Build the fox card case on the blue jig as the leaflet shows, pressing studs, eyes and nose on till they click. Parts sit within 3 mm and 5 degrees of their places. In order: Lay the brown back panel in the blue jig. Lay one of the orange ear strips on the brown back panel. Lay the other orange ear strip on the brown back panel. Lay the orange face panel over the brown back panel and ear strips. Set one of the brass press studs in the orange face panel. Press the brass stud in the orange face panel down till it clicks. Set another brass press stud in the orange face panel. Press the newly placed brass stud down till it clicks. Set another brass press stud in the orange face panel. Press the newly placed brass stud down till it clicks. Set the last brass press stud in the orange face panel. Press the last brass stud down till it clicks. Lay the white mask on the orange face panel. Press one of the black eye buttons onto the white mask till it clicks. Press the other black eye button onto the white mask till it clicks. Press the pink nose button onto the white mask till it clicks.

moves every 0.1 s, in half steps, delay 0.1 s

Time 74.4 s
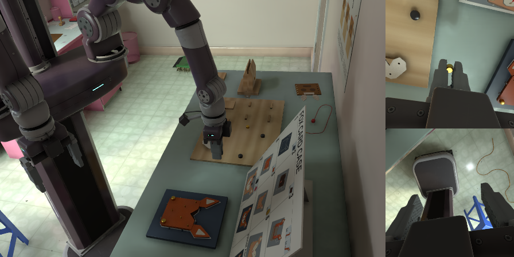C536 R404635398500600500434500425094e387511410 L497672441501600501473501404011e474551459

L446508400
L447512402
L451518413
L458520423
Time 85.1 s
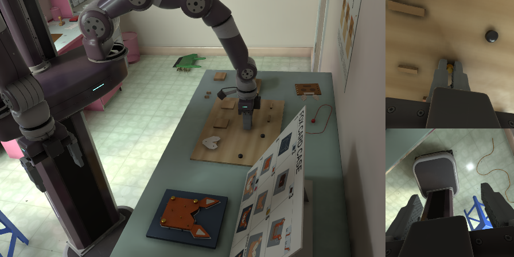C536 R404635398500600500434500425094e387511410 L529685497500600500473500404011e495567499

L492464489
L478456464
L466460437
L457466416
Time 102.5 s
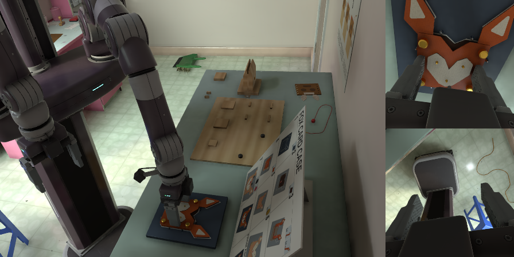C536 R404635398500600500434500425094e387511410 L470682404500600501473501404076e454565436

L515458519
L533456539500500500460
L550460559500500500460
L561470571500500500460
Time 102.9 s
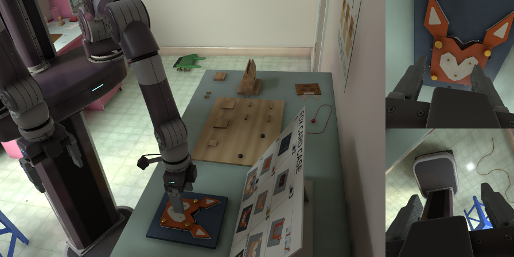C536 R404635398500600500434500425094e387511410 L476674411500600500472500404040e458556441

L568480579500500500490
L569486581
L569492581
L570496583
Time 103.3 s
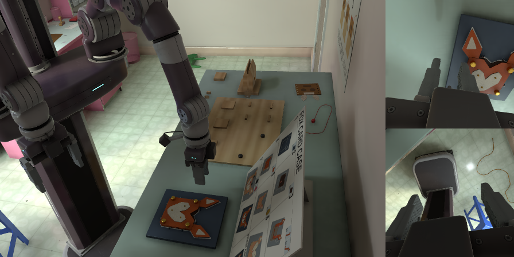C536 R404635398500600500434500425094e387511410 L490671427500600499472499404030e468552451

L570500583
L569504581
L569510581
L568514579
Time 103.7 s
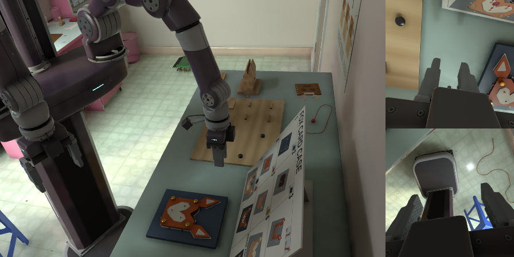C536 R404635398500600500434500425094e387511410 L505672443499600499472499404030e478553463

L562520573
L553524564
L540526549
L528524535
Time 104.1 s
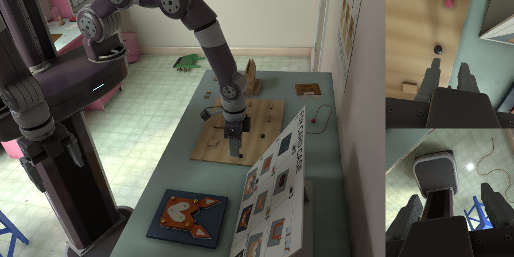C536 R404635398500600500434500425094e387511410 L516677456499600499472499404030e486559471

L515516519
hold
hold
hold
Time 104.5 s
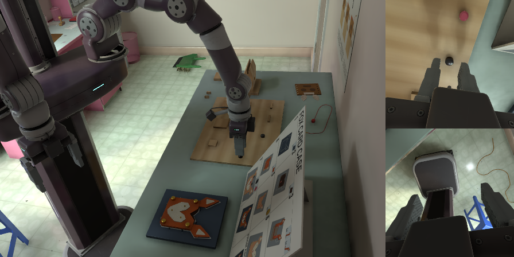C536 R404635398500600500434500425094e387511410 L518679459500600500472499404030e487561473

hold
hold
L497498499
hold
L497498499
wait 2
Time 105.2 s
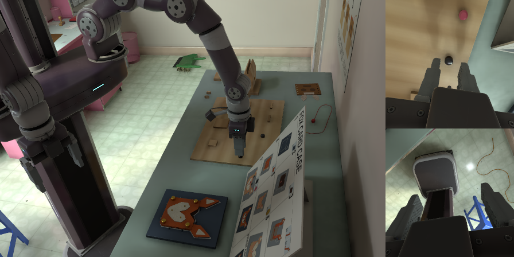C536 R404635398500600500434500425094e387511410 L518679458500600500472500404030e487561473

L498508501
L499520503
L497524504
L498518501
L498512501
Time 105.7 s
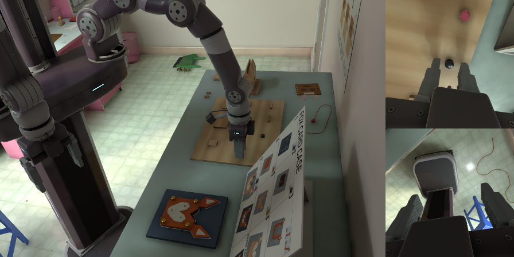C536 R404635398500600500434500425094e387511410 L518683459500600500472500404030e488565472

L498508501
L498504501
hold
hold
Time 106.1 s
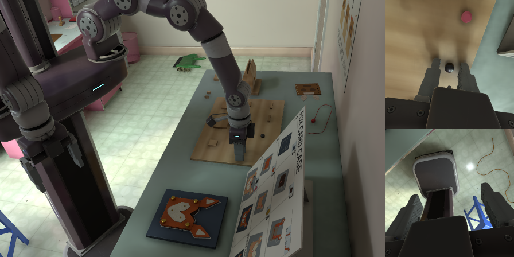C536 R404635398500600500434500425094e387511410 L518685459500600500472500404030e488566472

L498500501500500500470
hold
hold
hold
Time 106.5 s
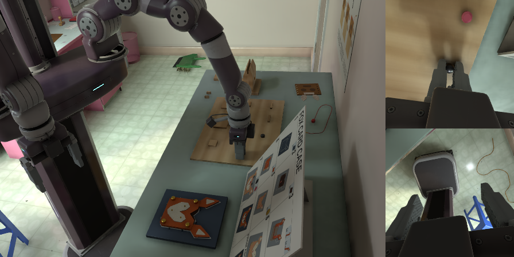C536 R404635398500600500434500425094e387511410 L518685459500600500472500404014e488567472

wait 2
L496480497
L492462493
L475450475
L456452453
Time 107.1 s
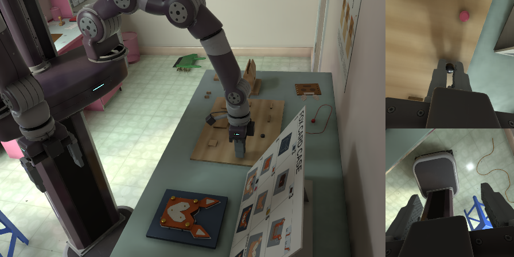C536 R404635398500600500434500425094e387511410 L517680458500600500473500404014e486560471

L441460434
L431468424
L426478417
L425486416
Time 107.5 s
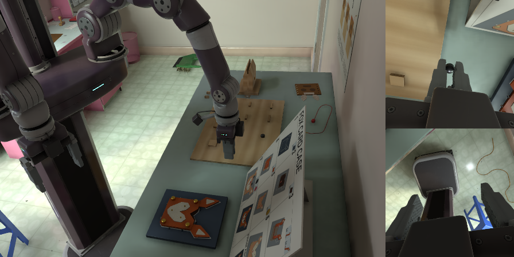C536 R404635398500600500434500425094e387511410 L505673444501600500472500404014e477553461

L422492415
L423498417
L425504416
L426510417
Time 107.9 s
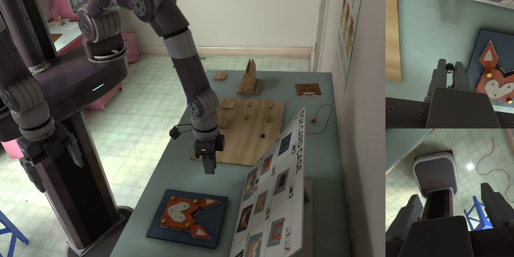C536 R404635398500600500434500425094e387511410 L490672427500600501472501404014e466553449

L432516425
L440522435
L455524451
L468522465
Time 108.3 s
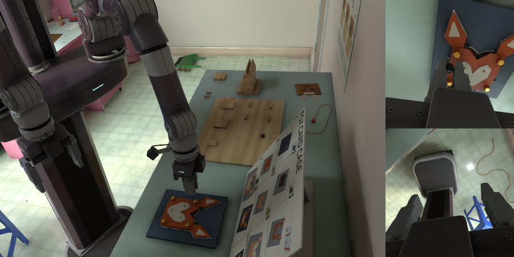C536 R404635398500600500434500425094e387511410 L477676412500600501472501404014e458558440

L481516481
L491510491
hold
hold
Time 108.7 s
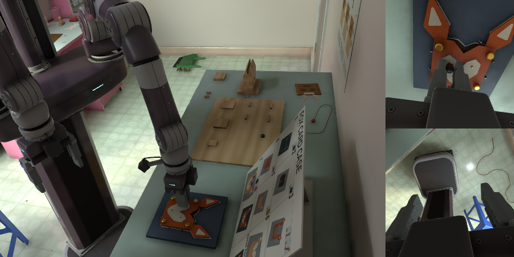C536 R404635398500600500434500425094e387511410 L473679408500600500472500404014e456561439

hold
hold
L499500503
hold
hold
L499498503
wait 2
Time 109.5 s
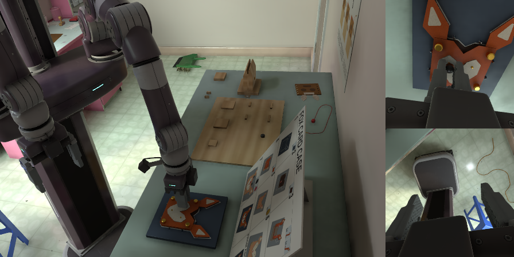C536 R404635398500600500434500425094e387511410 L473679408500600500472500404014e456561439

hold
L499504503
L499508503
L499508503
L501506502
